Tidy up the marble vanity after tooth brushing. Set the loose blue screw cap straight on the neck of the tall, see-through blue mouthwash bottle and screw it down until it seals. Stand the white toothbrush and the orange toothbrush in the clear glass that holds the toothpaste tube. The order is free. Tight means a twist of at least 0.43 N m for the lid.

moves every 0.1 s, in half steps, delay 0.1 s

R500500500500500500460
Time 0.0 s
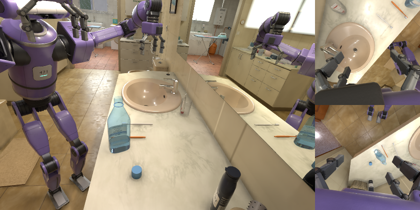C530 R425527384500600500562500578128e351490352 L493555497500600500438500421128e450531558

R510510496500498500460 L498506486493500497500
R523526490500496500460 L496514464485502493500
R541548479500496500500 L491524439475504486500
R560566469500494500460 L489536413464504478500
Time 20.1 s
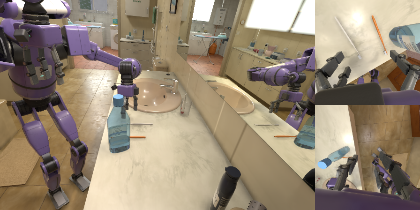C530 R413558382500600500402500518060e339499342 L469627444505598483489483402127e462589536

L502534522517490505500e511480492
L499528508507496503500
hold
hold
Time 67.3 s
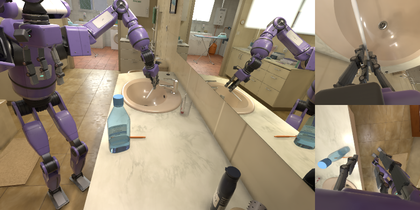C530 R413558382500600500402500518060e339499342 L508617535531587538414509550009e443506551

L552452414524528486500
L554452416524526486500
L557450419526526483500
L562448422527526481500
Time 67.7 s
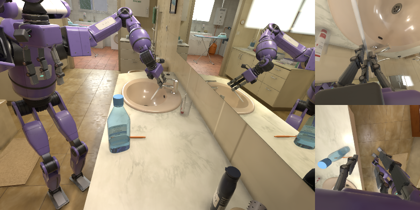C530 R413558382500600500402500518060e339499342 L518607518546577544425508566009e449516552

L564446426527526477500e553626489
L567444430528526475500e547608476
L572440433529524471500e544588462
L575442438529522469500
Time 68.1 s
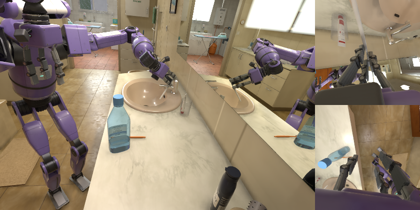C530 R413558382500600500402500518060e339499342 L532594502567558547440504580009e460542550

L580440444528524465500
L581442450530524462500
L579450452528522463500
L576464457527520467500
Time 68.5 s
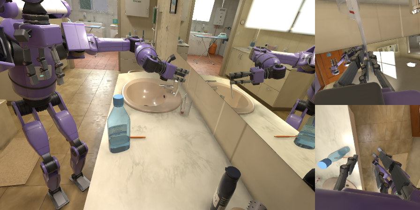C530 R413558382500600500402500518060e339499342 L551579489587524543456500590009e468555539

L554498474519516479500
L529526491
L510526498504504499500
L502512500502502500500
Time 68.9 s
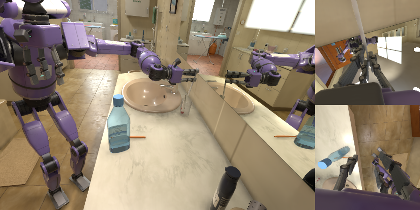C530 R413558382500600500402500518060e339499342 L561578484592508538463496593009e469560537

L500504500
hold
L502504502
L509520503503500506500
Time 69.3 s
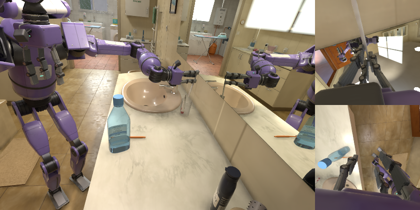C530 R413558382500600500402500518060e339499342 L561579484593508537463496593009e469560537

L515540504504500510500
L511560502503500508500
L504572501
L500574500
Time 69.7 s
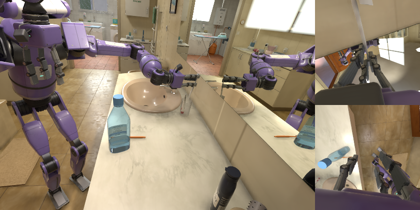C530 R413558382500600500402500518060e339499342 L563587485592511537463492593009e470563536

L500572500
L500564500
L500552500
L498540500
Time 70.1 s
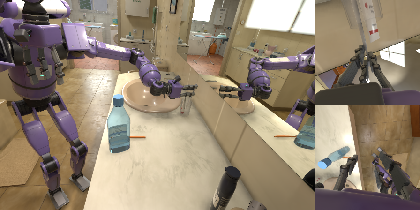C530 R413558382500600500402500518060e339499342 L563604485592511538463492593009e469573533

L498530498
L500514500
L500504500
hold
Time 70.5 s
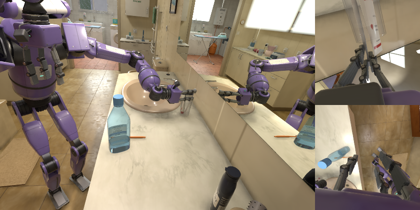C530 R413558382500600500402500518060e339499342 L563609485592511537463492593009e469575532

hold
L500500500500500500521
hold
hold
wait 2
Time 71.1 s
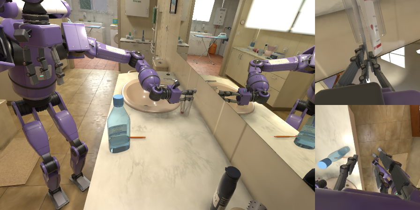C530 R413558382500600500402500518060e339499342 L563609485592511537463492593014e469575532

hold
hold
hold
hold
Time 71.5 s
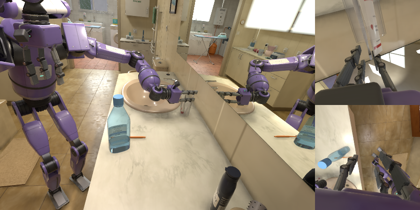C530 R413558382500600500402500518060e339499342 L563609485592511537463492593030e469575532

hold
hold
hold
L489496494
L467488485
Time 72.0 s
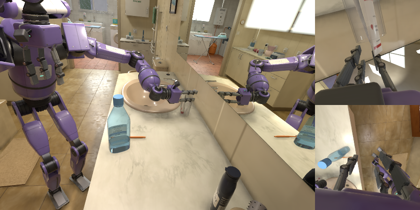C530 R413558382500600500402500518060e339499342 L563609485592511537463492593030e469575532

L443486473492500501500
L426488460478498502500e500498500
L431502453462494502500
L453518451448492505500
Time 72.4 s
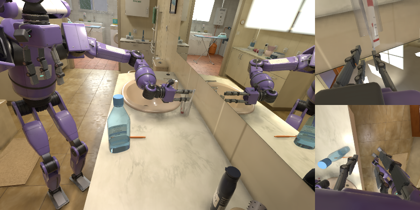C530 R413558382500600500402500518060e339499343 L550606478592516536463502593030e469575533

L468532455440492504500
L470534456436490505500
L468532455436488507500
L466530453436486507500
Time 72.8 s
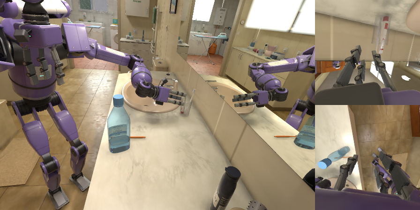C530 R413558382500600500402500518060e339499342 L543612469589533531457536583030e467581531

L464530453439484509500
L460530454439480510500
L456526455439478512500
L451524454442476514500
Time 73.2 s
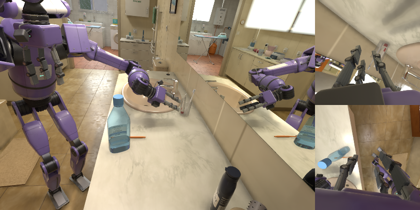C530 R413558382500600500402500518060e339499342 L533619457581555520443568546030e463595526

L449520452446472515500
L447522454446470517500
L444518455448468519500
L440516458451466521500
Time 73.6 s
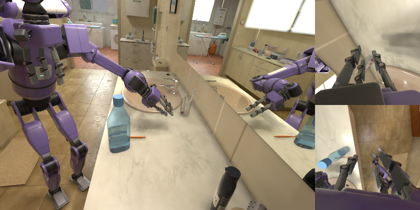C530 R413558382500600500402500518060e339499342 L523623448572569510430571507030e459605520

L436514456453464522500
L432512459455460524500
L430508461458458526500
L428506462460458527500e488520464
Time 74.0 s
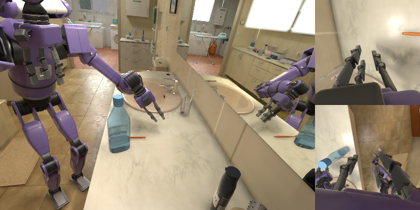C530 R413558382500600500402500518060e339499342 L507627438555584499424549457030e450620506

L426504462464456528500e527474503
L426500468469454530500e544452521
L423498475471452533500e540454518
L419496475474452535500e532464509
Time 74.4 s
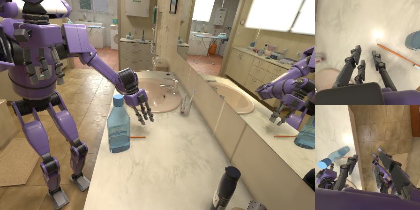C530 R413558382500600500402500518060e339499342 L490627431537592491438517423030e456613507

L417492476478450536500e525470502
L417490478480450538500e520476497
L418492482484450537500e511486494
L420500481486452537500e506492499
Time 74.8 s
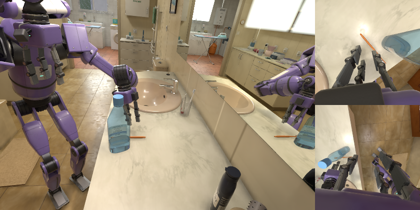C530 R413558382500600500402500518060e339499342 L474626426519597486467493406030e460609507

L436512483489462528500e504492510
L465532486495478517500e503490518
L486536492497492509500e503492518
L498520498e502496512
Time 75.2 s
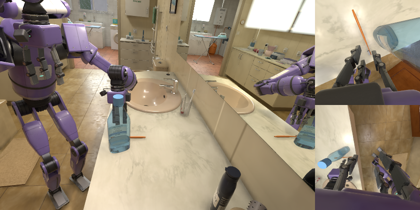C530 R413558382500600500402500518060e339499342 L460628422504598482497482402030e461607508

hold
L502500500500500500500
hold
L500512498500500500497e501494506
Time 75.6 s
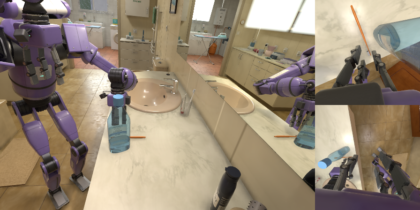C530 R413558382500600500402500518060e339499342 L460631422503598481498481402030e461607509

L501528496e504488513
L503544493e507484517
L501552492e507486515
L501546492e504492511
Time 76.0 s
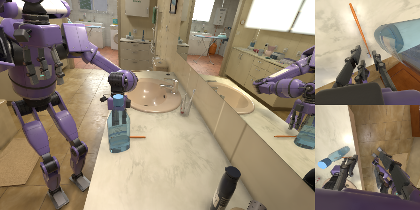C530 R413558382500600500402500518060e339499342 L460638421502598482498482402028e462604512

L501534494e499500506
L501520496
hold
hold
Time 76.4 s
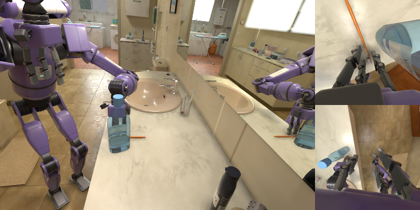C530 R413558382500600500402500518060e339499342 L461644419503598481498481402027e462604512

L500500500
hold
L500500500500500502493
L500502500502500502500
L500502498504500501500
